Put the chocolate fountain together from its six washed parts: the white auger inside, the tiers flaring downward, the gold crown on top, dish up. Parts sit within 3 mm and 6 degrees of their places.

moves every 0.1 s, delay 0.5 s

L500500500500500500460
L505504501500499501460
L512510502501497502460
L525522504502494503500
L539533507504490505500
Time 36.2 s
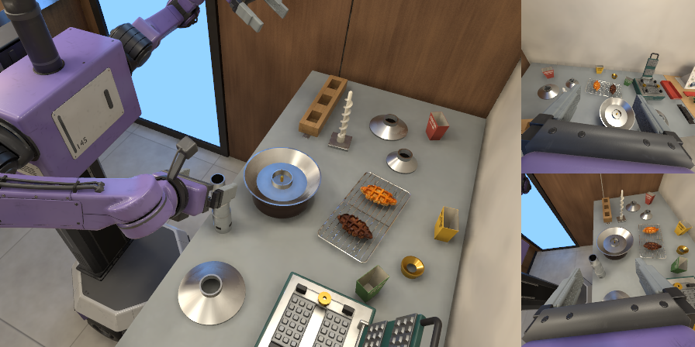C549 R475646378534561571591496460094e373602338 L507621489569543442438494422094e435654572

L550543509505487506500
L556548511505486507500
L558551512505485507500
L559551512506485507500
L559551512506484507500
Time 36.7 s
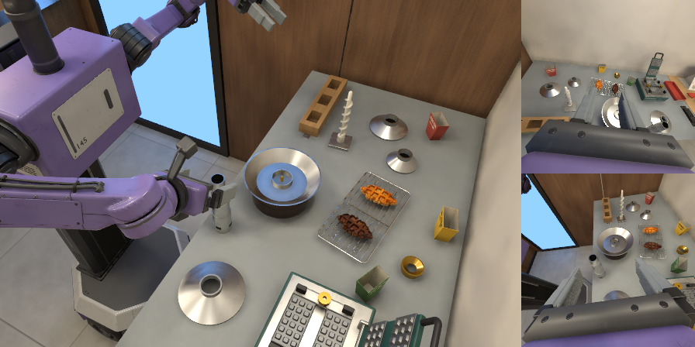C549 R475646378534561571591496460094e373602338 L513626490570546446442494419040e436654571

L559551512506484507500
L559551512506484507500
L558551512506485507500
L554550510505486506500
L548547508504488505500
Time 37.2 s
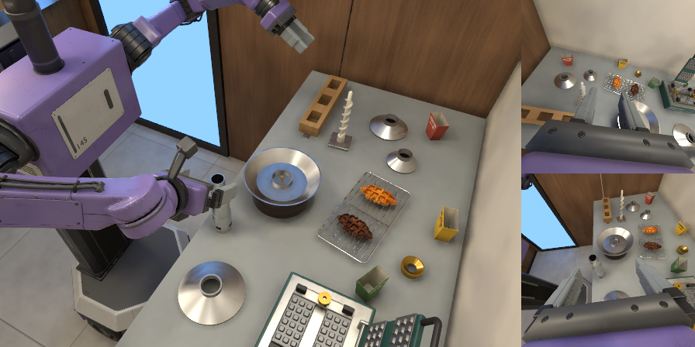C549 R475646378534561571591496460094e373602338 L536645495574557464459495409040e441648569

L538540506503491504500
L526531504
L516521502501497501500
L508513500
L504507500
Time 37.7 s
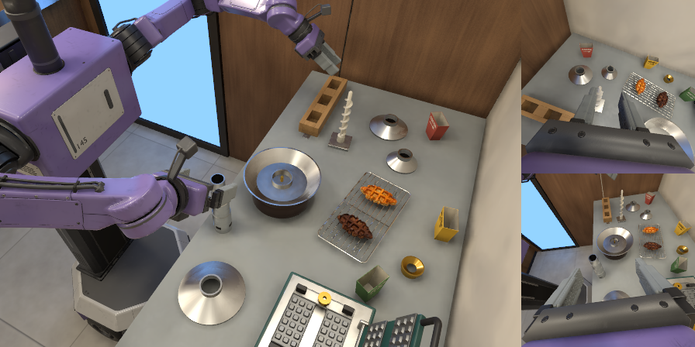C549 R475646378534561571591496460094e373602338 L556663499573565481476498403040e450640563

hold
hold
hold
L501501500
L503506499
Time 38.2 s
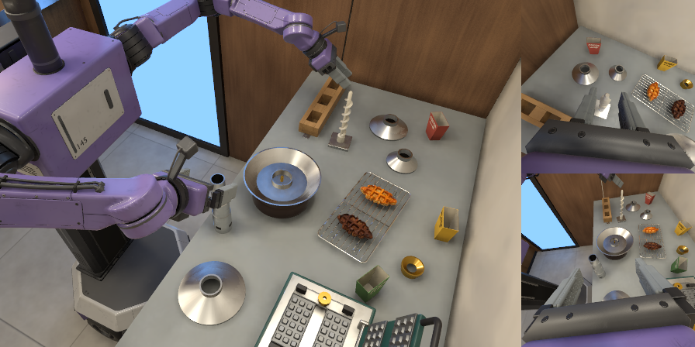C549 R475646378534561571591496460094e373602338 L565674500572568487483500401040e457637557

L506513498
L510522498
L513526497
L512525498
L509520498
L506513499
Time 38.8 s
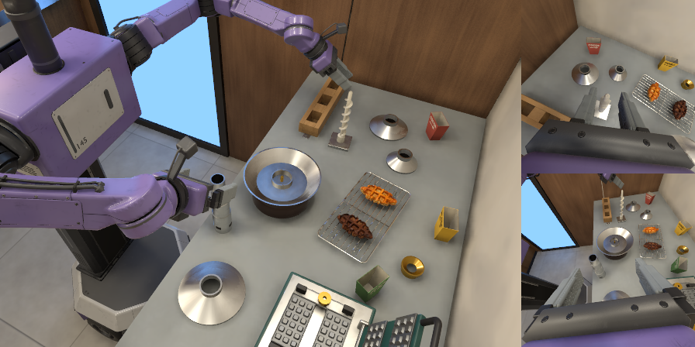C549 R475646378534561571591496460094e373602338 L566675500572568487483500401040e458637556

L503508499
L502504499
hold
hold
hold
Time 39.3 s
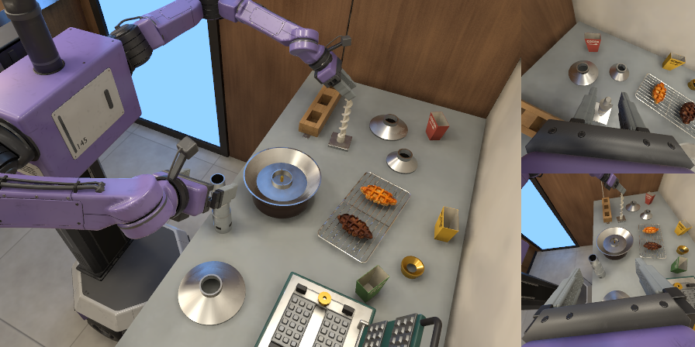C549 R475646378534561571591496460094e373602338 L570684499572568487483500401040e461638553

hold
L500500500500500500460
hold
hold
hold
hold
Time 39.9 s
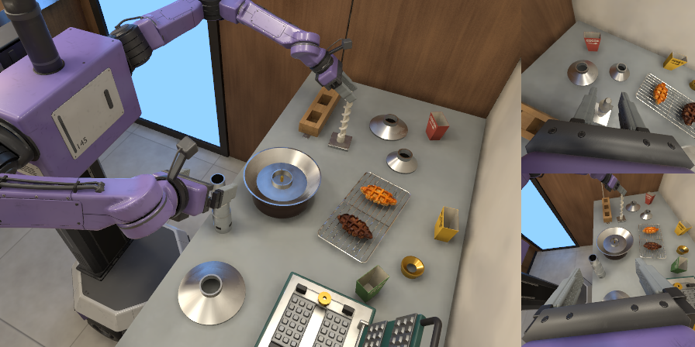C549 R475646378534561571591496460094e373602338 L571685499572568487483500401040e462638552

hold
L499495500
L499487500
L499475500
L498464498
L492458492500501500500
L482457480500502500500
L471462468
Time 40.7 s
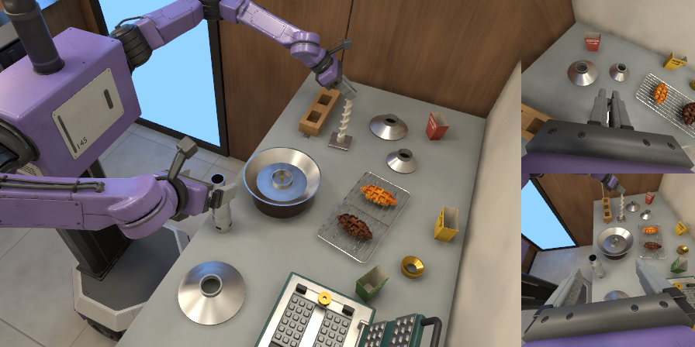C549 R475646378534561571591496460094e373602338 L571685499572568487483500401010e462638553

L461468457500503500500
L455473451500503500500
L451476448500503500500e501491496
L450480446500503500500
L449482445500503500500
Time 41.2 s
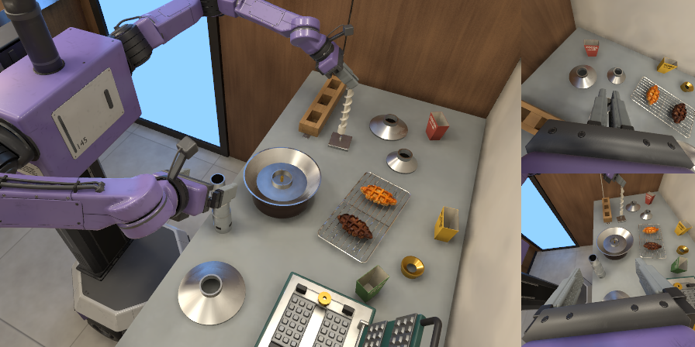C549 R475646378534561571591496460094e373602338 L568671496572568486482500402010e460634553

L449485444500503500500
L449488444500503500500
L449491444500503500500
L448494444500503500500
L450498447500503501500
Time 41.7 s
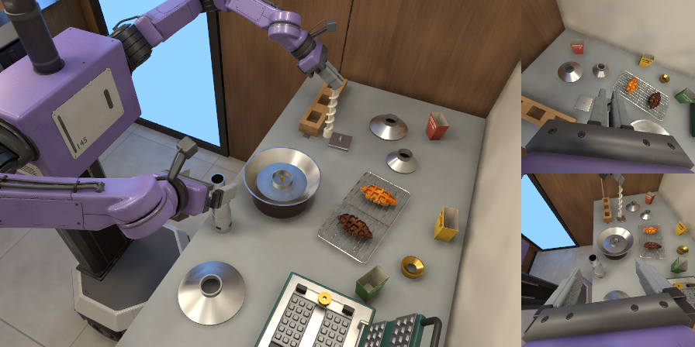C549 R475646378534561571591496460094e373602338 L550661476572568484478500402010e460630551

L453501451500503501500
L462505460
L473508471500502500500
L483510483
L492508491
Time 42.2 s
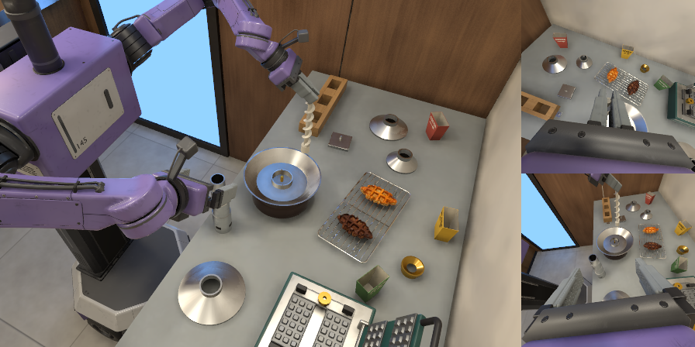C549 R475646378534561571591496460094e373602338 L530657454571568481474500403010e464622543

L497506497
hold
hold
hold
hold
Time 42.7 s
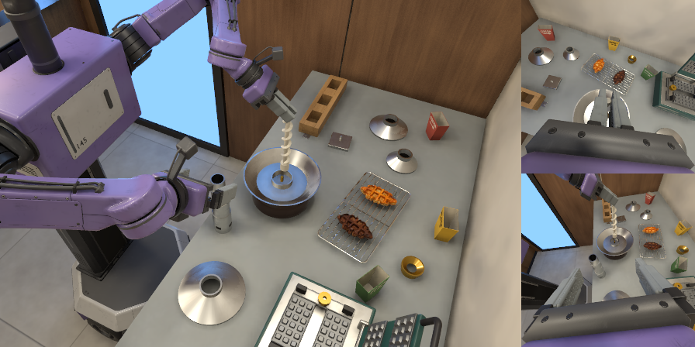C549 R475646378534561571591496460094e373602338 L519659441571568480472500404010e466618535

L499506500
L499511500
L499516499
L500517500
L500517500
L500516500
